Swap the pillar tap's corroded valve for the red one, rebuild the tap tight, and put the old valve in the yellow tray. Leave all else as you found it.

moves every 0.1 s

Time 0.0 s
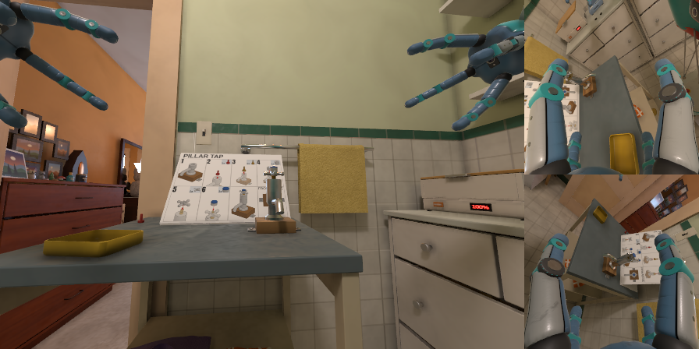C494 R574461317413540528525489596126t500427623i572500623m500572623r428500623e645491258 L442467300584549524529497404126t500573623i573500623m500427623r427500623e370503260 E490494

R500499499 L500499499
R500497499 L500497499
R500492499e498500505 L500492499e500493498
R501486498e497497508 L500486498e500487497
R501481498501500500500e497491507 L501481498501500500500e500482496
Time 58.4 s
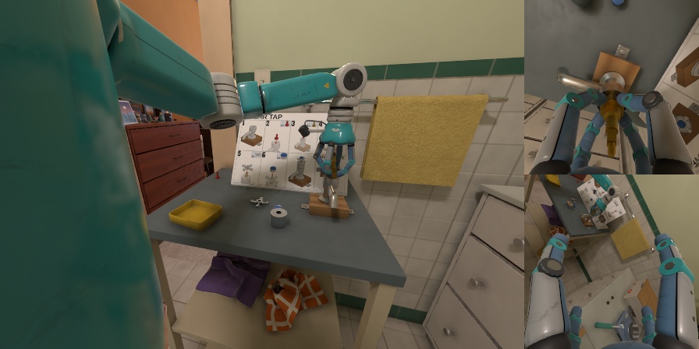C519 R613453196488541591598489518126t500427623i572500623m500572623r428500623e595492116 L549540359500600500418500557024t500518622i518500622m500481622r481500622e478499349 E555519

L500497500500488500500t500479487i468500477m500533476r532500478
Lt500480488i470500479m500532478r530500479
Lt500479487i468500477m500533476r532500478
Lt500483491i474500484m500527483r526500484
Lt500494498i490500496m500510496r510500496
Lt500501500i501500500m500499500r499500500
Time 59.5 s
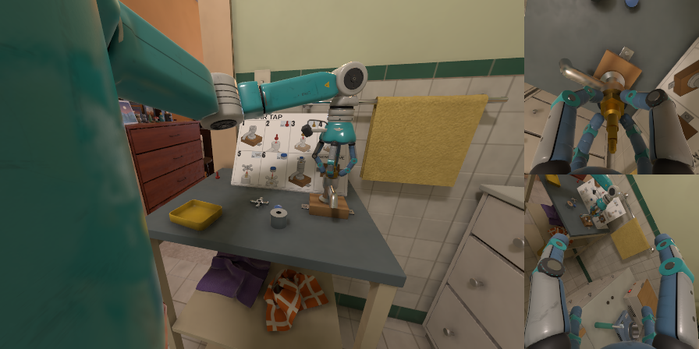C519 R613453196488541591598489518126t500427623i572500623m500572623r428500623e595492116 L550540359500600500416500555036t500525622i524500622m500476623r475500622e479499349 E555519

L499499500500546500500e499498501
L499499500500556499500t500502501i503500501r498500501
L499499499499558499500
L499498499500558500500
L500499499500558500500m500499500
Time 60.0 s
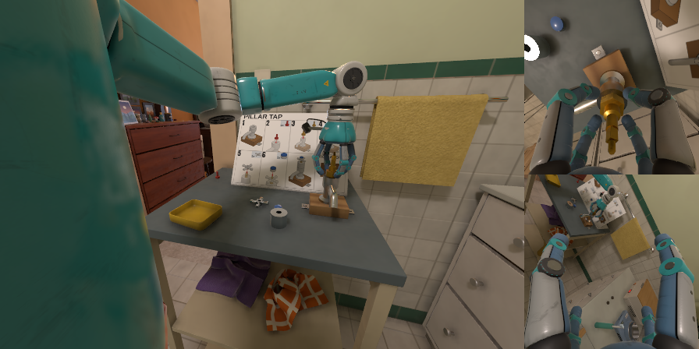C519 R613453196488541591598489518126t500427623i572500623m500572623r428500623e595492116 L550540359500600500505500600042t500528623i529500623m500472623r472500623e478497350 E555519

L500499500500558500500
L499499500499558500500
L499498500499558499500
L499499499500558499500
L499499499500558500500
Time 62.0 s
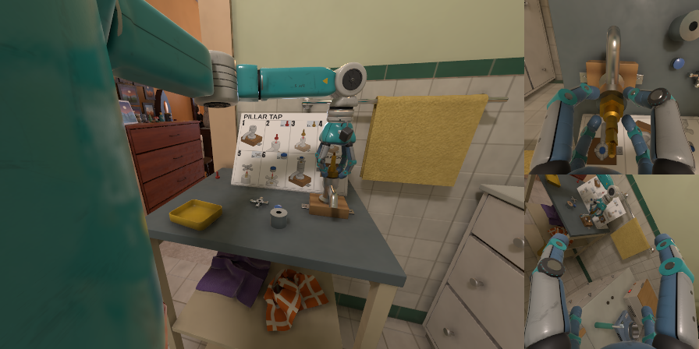C519 R613453196488541591598489518126t500427623i572500623m500572623r428500623e595492116 L550540359501600500415501448043t500528623i529500623m500472623r472500623e477489351 E555519

hold
hold
Lt500491500i491500500m500508501r509500500
Lt500489500i488500500m500511501r511500500
Lt500493500i493500500m500507500r506500500
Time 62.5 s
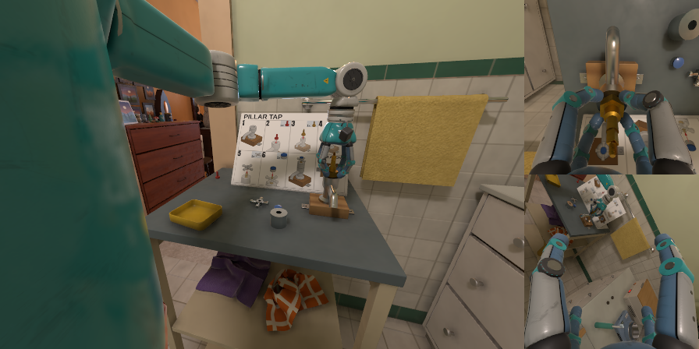C519 R613453196488541591598489518126t500427623i572500623m500572623r428500623e595492116 L550540359500600500415500448029t500520623i521500624m500478624r478500624e477489351 E555519

L499499500500499500500t500492497i487500495m500512495r513500495
Lt500485491i478500487m500522487r524500486
L499499500500500500500t500482489i475500484m500525485r528500483
Li475500485
L500497499500497500500
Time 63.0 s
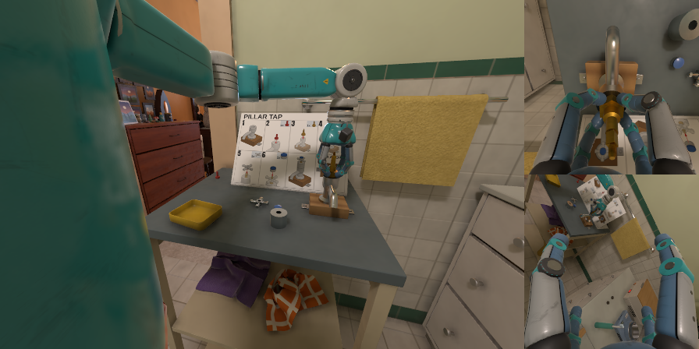C519 R613453196488541591598489518126t500427623i572500623m500572623r428500623e595492116 L549540359500600500415500447024t500518622i518500622m500481622r480500622e477489351 E555519

L500497499500477500500
L500497500500454500500
L499497500501444500500
L499497499501442500500e500507499
L499497499501441500500
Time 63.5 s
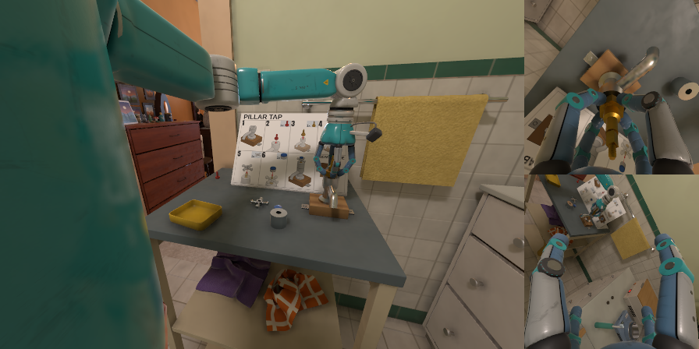C519 R613453196488541591598489518126t500427623i572500623m500572623r428500623e595492116 L550541359500600500487500401024t500518622i518500622m500481622r480500622e477491351 E555519

L499497499500441500500
L499497499500442500500t500482490i474500484m500525485r528500483
L499497499500442500500t500480488i471500481m500529482r531500480
L499497499501442501500t500478486i468500477m500532478r534500476
L499497499501442501500t500480488i471500481m500529482r531500480
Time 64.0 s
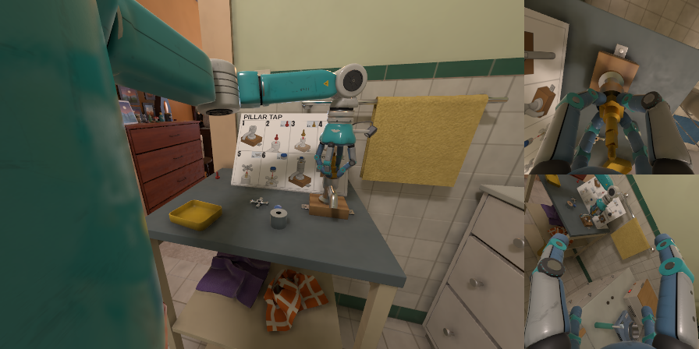C519 R613453196488541591598489518126t500427623i572500623m500572623r428500623e595492116 L550541359500600500582500443023t500518622i518500622m500481622r481500622e478493350 E555519

L499497499501441500500t500478486i468500477m500531478r533500476
L499497499500441500500t500477485i467500476m500533477r535500475
L499497499500442500500t500479487i470500479m500530480r532500478
L499497499501442500500t500477485i467500476m500532477r535500475
L499497498501442501500t500479487i470500479m500530480r532500478
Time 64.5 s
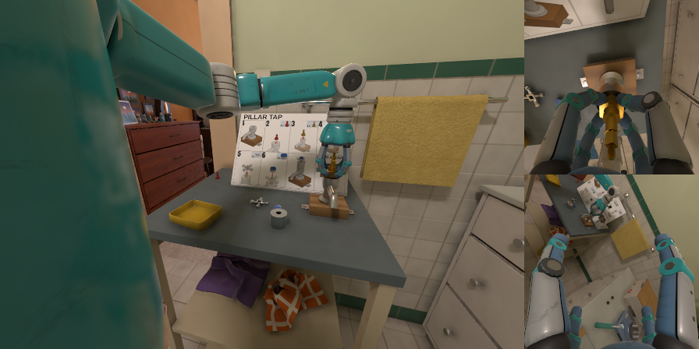C519 R613453196488541591598489518126t500427623i572500623m500572623r428500623e595492116 L550541360500600500589500546023t500518622i518500622m500481622r481500622e477494350 E555519

L499497498500442501500t500484491i476500485m500523486r526500484
L499497499500441500500t500483490i474500484m500525485r528500483
L499497498501441500500t500480488i471500481m500528482r531500480
L500497498501442500500t500481489i472500482m500527483r529500481
L500497499500442500500t500482490i474501484m500525485r528501483
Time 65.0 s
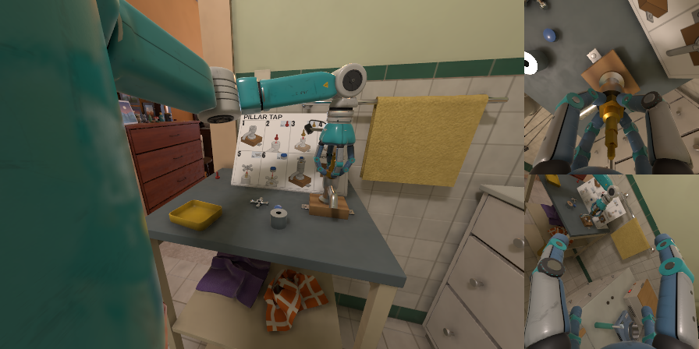C519 R613453196488541591598489518126t500427623i572500623m500572623r428500623e595492116 L549541359500600500500500600023t500518622i518500622m500481622r481500622e478496350 E555519

L500497499500442500500t500480488i471501481m500528482r531501480e503508498
L500497499500442501500t500478486i468501477m500531479r534501476
L500496499500441500500t500477485i467501476m500532477r535501474
L500496499500445500500
L500497499500466500500i467501476
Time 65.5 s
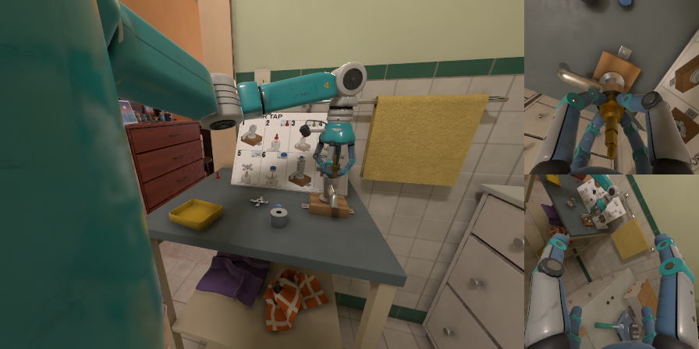C519 R613453196488541591598489518126t500427623i572500623m500572623r428500623e595492116 L549540359500600500414500552023t500518622i518500622m500481622r481500622e478499349 E555519

L500497499500488500500
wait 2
Lt500482490i474501484m500526485r528501483
Lt500494497i490500496m500510496r511500496
L500497500500501500500t500501500i501500500m500499500r499500500
L500497500t500502500i502500500m500498500r498500500
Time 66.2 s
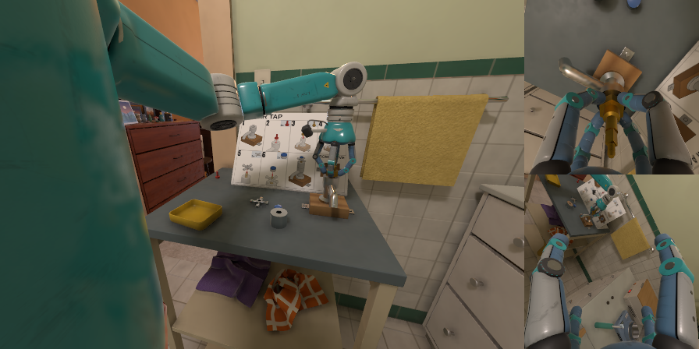C519 R613453196488541591598489518126t500427623i572500623m500572623r428500623e595492116 L550540359500600500412500548027t500520622i520500623m500480623r479500623e479500349 E555519

L500497499500501500500t500503500i503500500m500497500r497500500
L500498499500505500500t500503499i503500499m500496499r496500499
L499499500500525500500t500506500i506500500m500495500r495500500
L499499500500546500500t500506500
L499499500500555500500t500505501m500497501r497500501
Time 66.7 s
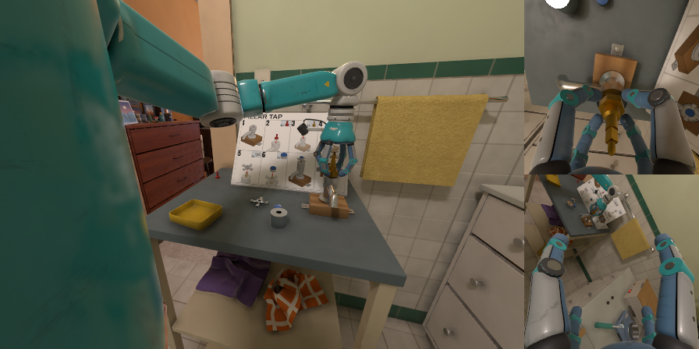C519 R613453196488541591598489518126t500427623i572500623m500572623r428500623e595492116 L550540359500600500444500583039t500527622i526500623m500475622r474500623e479498349 E555519

L499499500500557500500t500502501m500498501
L499499499499558500500t500500501m500498501
L499499499499558500500r499500500
L499498500500558499500
L499498500500558499500
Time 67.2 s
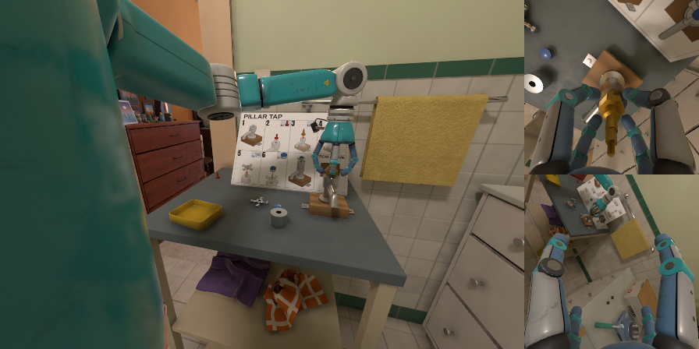C519 R613453196488541591598489518126t500427623i572500623m500572623r428500623e595492116 L549540360500600500546500589041t500528623i527500623m500473623r473500623e478495350 E555519

L500498499500558499500e500500500
L500499499499558500500
L499499499499558500500
L499499500500554499500
L499499500500534499500
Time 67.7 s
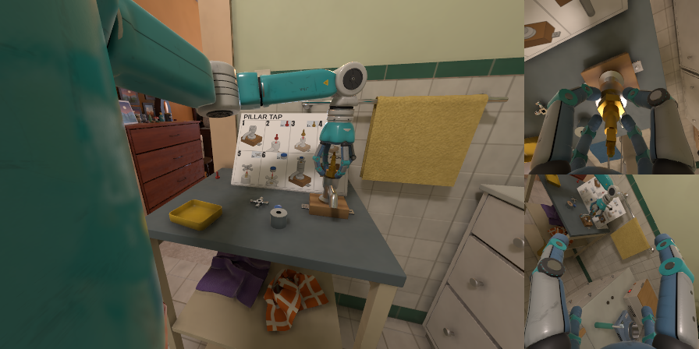C519 R613453196488541591598489518126t500427623i572500623m500572623r428500623e595492116 L550540359500600500600500507041t500528623i527500623m500473623r473500623e478493350 E555519

L499498500500512500500
hold
L500498499500500500500
Lt500495500i497500500m500504500r504500500
Lt500489500i490500500m500511500r511500500
Lt500493497i490500497m500511496r510500496
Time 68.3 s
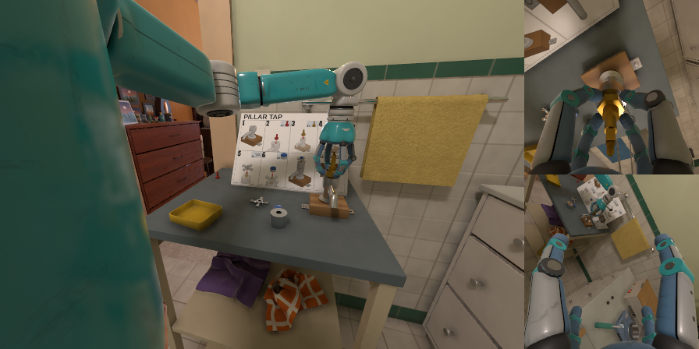C519 R613453196488541591598489518126t500427623i572500623m500572623r428500623e595492116 L550540359500600500600500502030t500521623i523500623m500478624r478500623e478493350 E555519

L499499500500499500500t500497500i498500500m500503500r503500500
Lt500497499i496500499m500505498r504500499
Lt500485494i482500492m500519491r518500492
Lt500476487i469500481m500532480r531500480
Lt500475485i468500478m500534477r532500478
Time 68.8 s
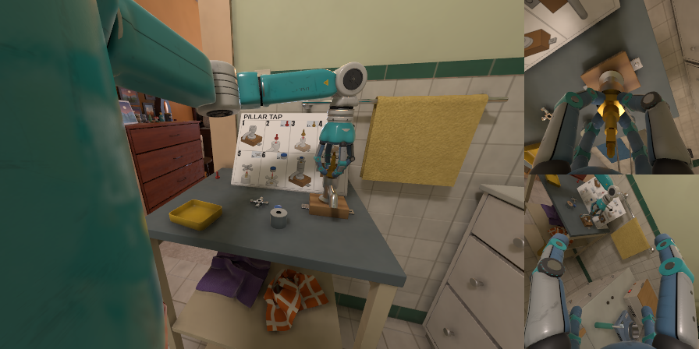C519 R613453196488541591598489518126t500427623i572500623m500572623r428500623e595492116 L550540359500600500600500503024t500518623i519500622m500481622r482500622e478493350 E555519

L499498500500497500500t500481489i475500485m500527484r525500485
L499498500501478500500t500482490
L499498500501457500500m500526485
L499498500500447500500
L499497500500446500500
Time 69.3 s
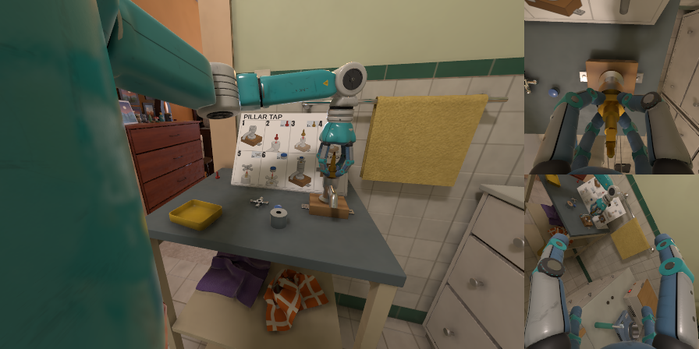C519 R613453196488541591598489518126t500427623i572500623m500572623r428500623e595492116 L550540359501600500579500561024t500518623i519500622m500481622r482500622e478494350 E555519

L499497500500446501500
L499497499500445501500t500480489i474500484m500528483r526500484
L499497499501445500500t500482490i475500486m500526485r525500485
L499497499501445500500
L499497499500445501500
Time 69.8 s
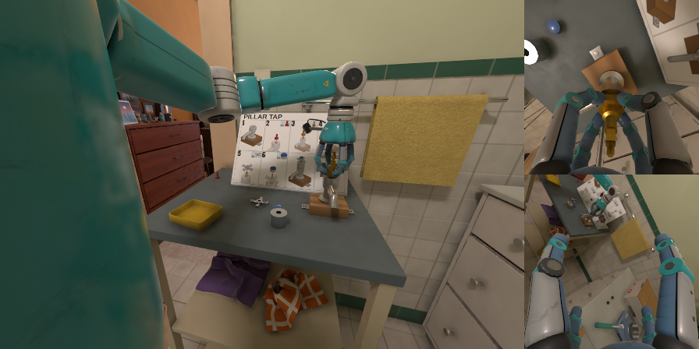C519 R613453196488541591598489518126t500427623i572500623m500572623r428500623e595492116 L550540359500600500489500599024t500518623i519500622m500481622r482500622e478496350 E555519

L499497499500446501500t500480489i474500484m500528483r526500484e502509497
L499497499501446500500
L499497499501449500500t500481489i475500485m500526484r525500485
L499496499500468500500t500482490m500526485
L499496499500488500500t500479488i472500483m500529482r528500482
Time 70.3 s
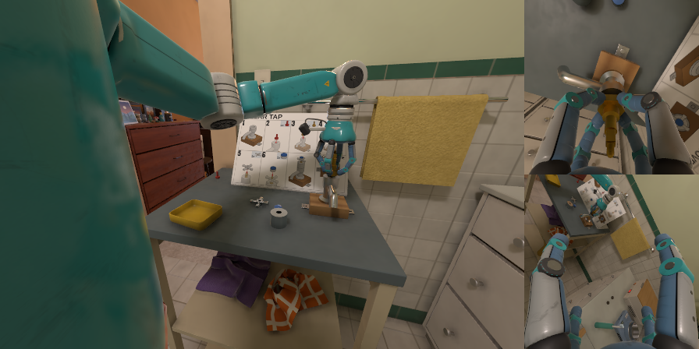C519 R613453196488541591598489518126t500427623i572500623m500572623r428500623e595492116 L550539359500600500421500562024t500518623i519500622m500481622r482500622e479499349 E555519

L499495500t500480489i473500484m500528483r526500484
L499495500t500482490i475500486m500526485r525500485
hold
hold
hold
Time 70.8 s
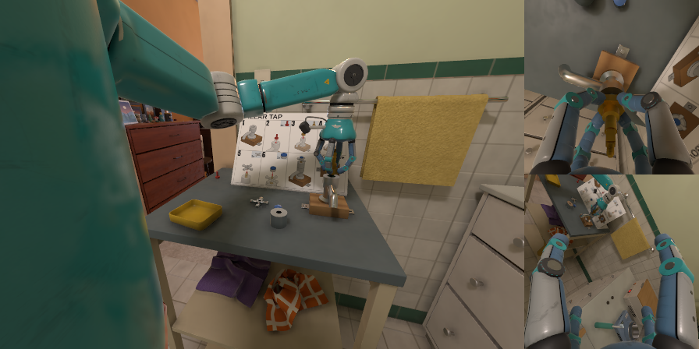C519 R613453196488541591598489518126t500427623i572500623m500572623r428500623e595492116 L549538359500600500421500561024t500518623i519500622m500481622r482500622e479499349 E555519

L500486500e501490502
L497476501500501500500e498480505
L486480506500504500500t500480489i473500484m500528484r526500484e487484507
L473492512499507500500t500478487i470500481m500531480r529500480e474494508
L461504519499512500500t500476484i468500477m500534476r532500476
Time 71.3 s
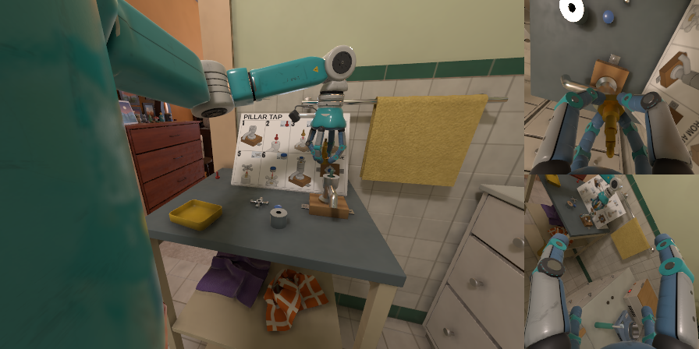C519 R613453196488541591598489518126t500427623i572500623m500572623r428500623e595492116 L542532364500600500426500567024t500518623i519500622m500481622r482500622e473493352 E555519

L455512522500517500500t500475483i466500476m500535475r533500475
L455522521500520500500
L460531519500521500500t500475484
L468541516499521500500
L476546512500520500500
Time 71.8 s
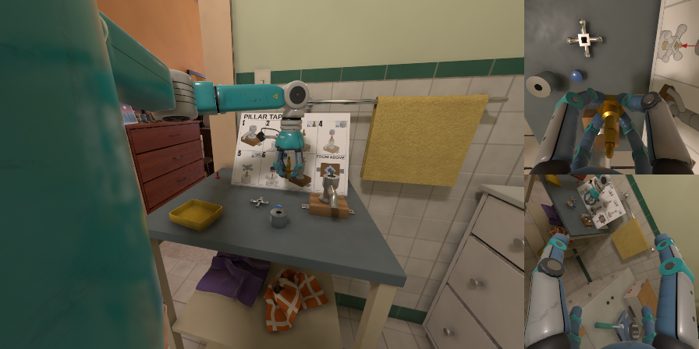C519 R613453196488541591598489518126t500427623i572500623m500572623r428500623e595492116 L521549374500600499456501590023t500518622i519500622m500481622r483500622e453496354 E555519

L484545507500516500500
L491539503500511500500
L497528500500506500500
L499516499
L500506500
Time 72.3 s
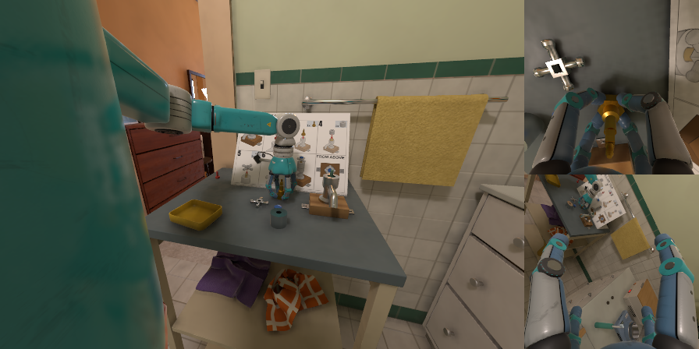C519 R613453196488541591598489518126t500427623i572500623m500572623r428500623e595492116 L518566376500600500469500595023t500518622i519500622m500481622r483500622e450503352 E555519

hold
hold
L500498499
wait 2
Lt500487493i481500490m500520490r519500490
Lt500501500i499500500m500501500r501500500
Lt500501500i501500500m500499500r499500500
L499499500500499500500t500502500i502500500m500497500r498500500
L499499500t500503500i503500500m500497500r497500500
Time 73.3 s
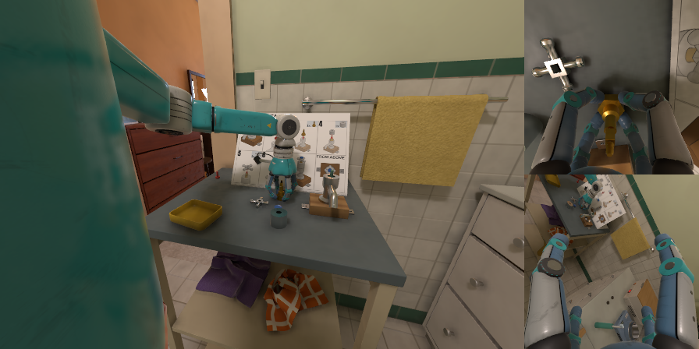C519 R613453196488541591598489518126t500427623i572500623m500572623r428500623e595492116 L518566376500600500468500595029t500521623i522500623m500478623r480500622e450503352 E555519

L499499499500499500500t500506500i506500500m500494500r494500500
L500497499t500506500i507500500m500494500r493500500
L500494500i504500500r494500501
L499485500m500498500
L499476500
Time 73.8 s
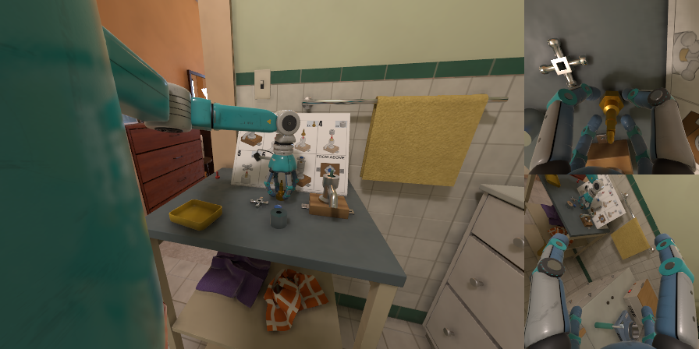C519 R613453196488541591598489518126t500427623i572500623m500572623r428500623e595492116 L518562376500600500468500595041t500527623i527500623m500472623r473500623e450502352 E555519

L500470500
L500469500t500501500
L500471499500501500500
L502472499500502500500
L512472494500508500500
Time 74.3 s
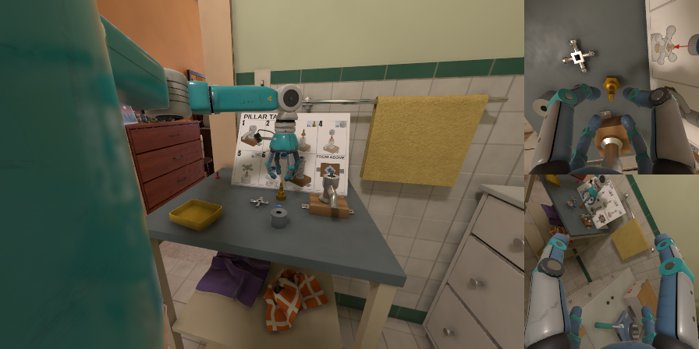C519 R613453196488541591598489518126t500427623i572500623m500572623r428500623e595492116 L519546375500600500470500596042t500528623i527500623m500472623r473500623e449495354 E555519

L524471488500515500500
L534472482500523500500
L540473479500529500500
L543476478500530500500
L543478478500529500500
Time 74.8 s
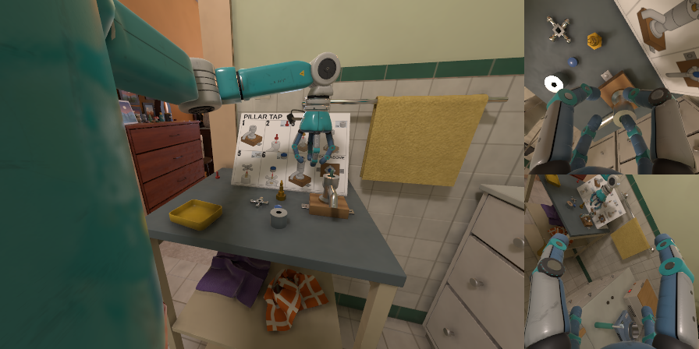C519 R613453196488541591598489518126t500427623i572500623m500572623r428500623e595492116 L539533365500600500518500598042t500528623i527500623m500472623r473500623e466491354 E555519

L536483481500522499500
L527489485500515499500
L515496491
L506499496500502500500
hold
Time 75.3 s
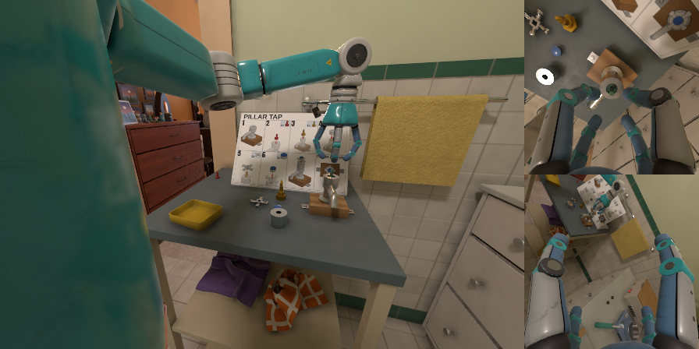C519 R613453196488541591598489518126t500427623i572500623m500572623r428500623e595492116 L550529359500600500536500593042t500528623i527500623m500472623r473500623e479489351 E555519

hold
hold
L499507500t500493500i493500500m500508500r505500500
L499515500t500490500i490500500m500510500
L499519500i494500500m500505500r505500500
L499518500t500496500i496500500m500505500r505500500
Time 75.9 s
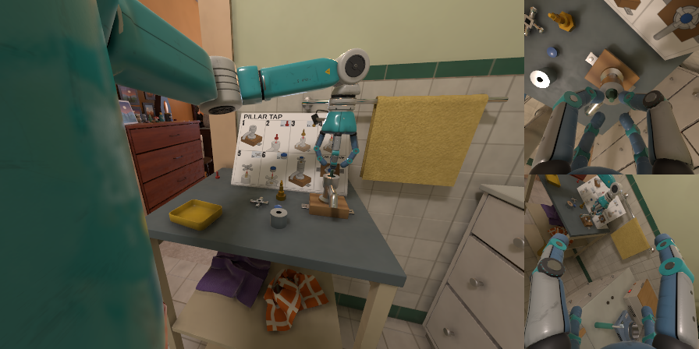C519 R613453196488541591598489518126t500427623i572500623m500572623r428500623e595492116 L550535359500600500536500593027t500520623i520500623m500479623r477500623e478492350 E555519

L499514500t500498500i497500500r505500500
L500508499i496500499m500505499r504500499
L500503499t500494498i491500497m500510496r508500496
Lt500499500i498500500m500503499r503500499
Lt500496499i495500498m500506498r507500498
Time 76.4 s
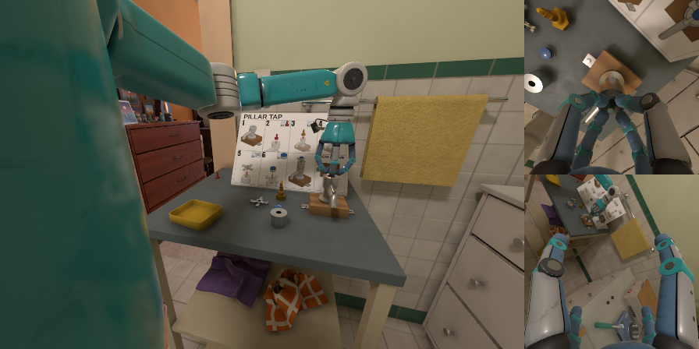C519 R613453196488541591598489518126t500427623i572500623m500572623r428500623e595492116 L550540359500600500536500593015t500515622i514500621m500487621r484500621e478494350 E555519

Lt500503501i504500502m500495502r498500502
Lt500498501i499500502m500500502r500500502
Lt500498501i499500502m500501502r501500502
Lt500496501i496500501r503500501
L499498500500499500500t500495500i494500500m500505500r505500500
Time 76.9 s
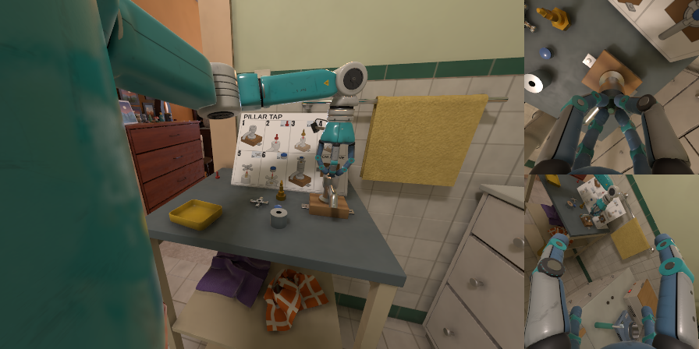C519 R613453196488541591598489518126t500427623i572500623m500572623r428500623e595492116 L550540359500600500536500593013t500513623i514500624m500487623r486500623e478494350 E555519

Lt500495500i494500500m500506500r506500500
Lt500495500i494500500m500506500r506500500
Lt500495500i494500500m500506500r506500500
Lt500499499i497500499m500503499r503500499
Lt500496497i492500495m500508495r507500496
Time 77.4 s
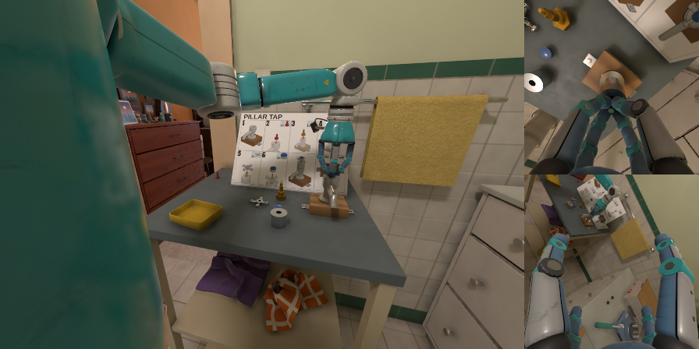C519 R613453196488541591598489518126t500427623i572500623m500572623r428500623e595492116 L550539360500600500535500594005t500509624i509500625m500491625r490500625e478494350 E555519

Lt500492495i487500492m500513492r512500493
Lt500490494i485500490m500515490r514500491
L500499499500501500500m500514492
L500497499i486500492
L499489500
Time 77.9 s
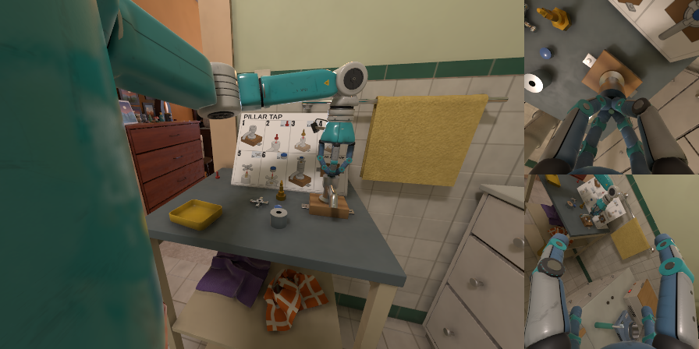C519 R613453196488541591598489518126t500427623i572500623m500572623r428500623e595492116 L550540359500600500536500593003t500508623i508500623m500492623r492500623e478494350 E555519

L498481500
L491481498500498499500
L481487497501496500500
L465496497502492500500
L453502495502488499500
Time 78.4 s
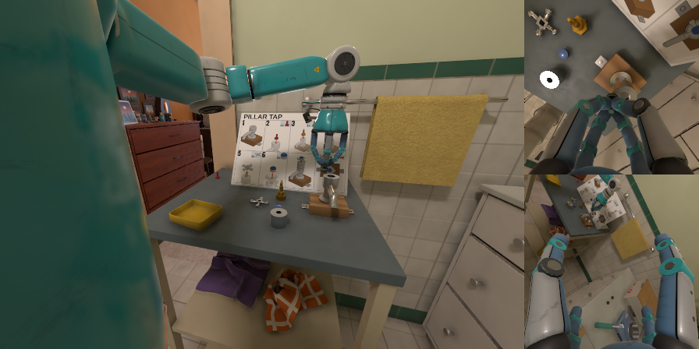C519 R613453196488541591598489518126t500427623i572500623m500572623r428500623e595492116 L541533359500600502530498595003t500508623i508500623m500492623r492500623e469491353 E555519

L447506494503484499500
L446508494503482499500
L447509494503481499500
L447510494504479499500
L446510493504478499500
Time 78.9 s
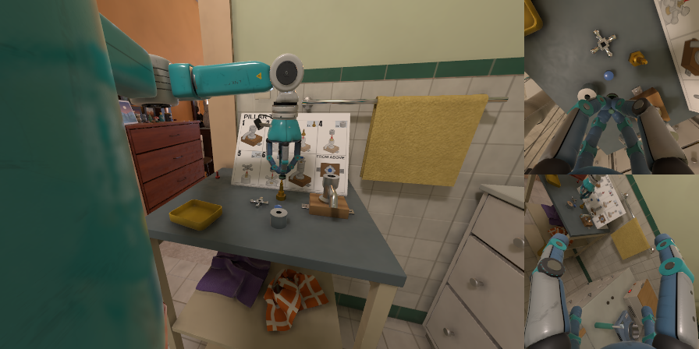C519 R613453196488541591598489518126t500427623i572500623m500572623r428500623e595492116 L513539356501600508496492600003t500508623i508500623m500492623r492500623e439488354 E555519

L446511493504478498500
L447512494503478497500
L447512494503479497500
L448512494503480497500
L448513493503481497500
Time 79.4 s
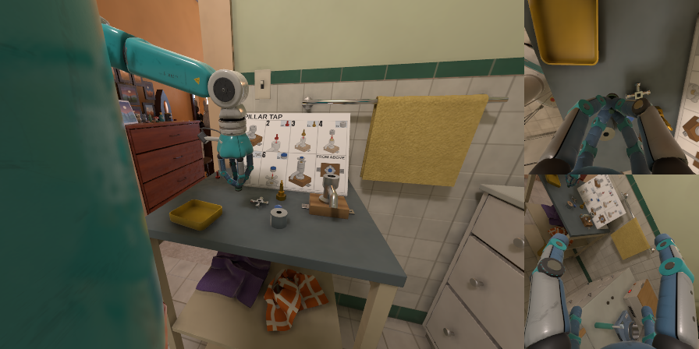C519 R613453196488541591598489518126t500427623i572500623m500572623r428500623e596492116 L484546354502599516457487589003t500508623i508500623m500492623r492500623e415467344 E555519

L449514493503483497500
L452514494502486497500
L463511495501490498500
L475509497501494499500
L487505498
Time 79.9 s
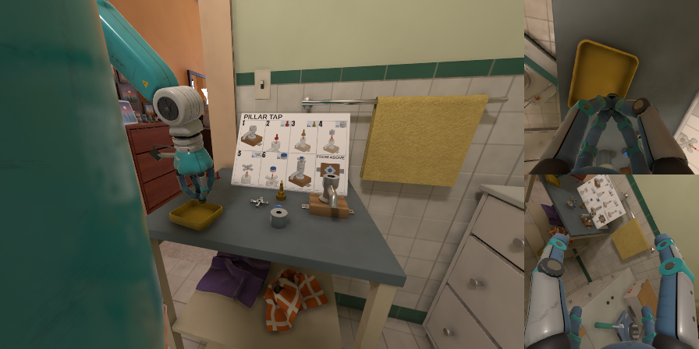C519 R613453196488541591598489518126t500427623i572500623m500572623r428500623e595492116 L462553352502598520437486576003t500508623i508500623m500492623r492500623e414446334 E555519

hold
hold
hold
hold
hold
L501500501
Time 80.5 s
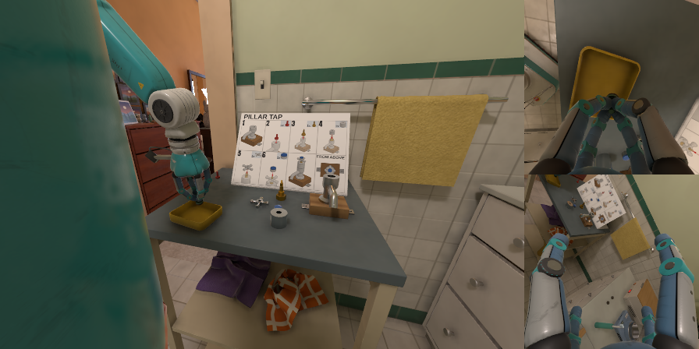C519 R613453196488541591598489518126t500427623i572500623m500572623r428500623e595492116 L461554352502598521437485576003t500508623i508500623m500492623r492500623e414445334 E555519

hold
hold
hold
L496508502
L494517504
L496518503
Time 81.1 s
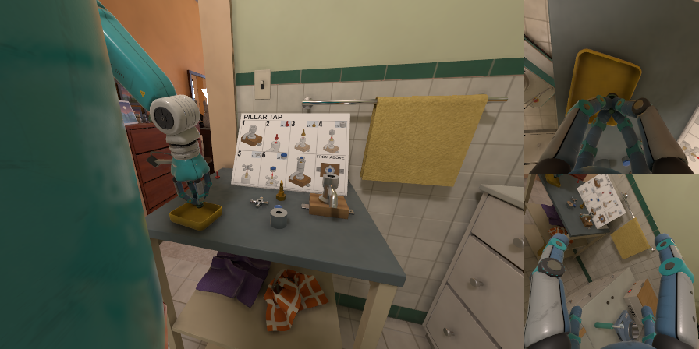C519 R613453196488541591598489518126t500427623i572500623m500572623r428500623e595492116 L460558353502598520437485576003t500508623i508500623m500492623r492500623e413449336 E555519

L498513501
L499506500
Lm501514491r512501493
L500499500
hold
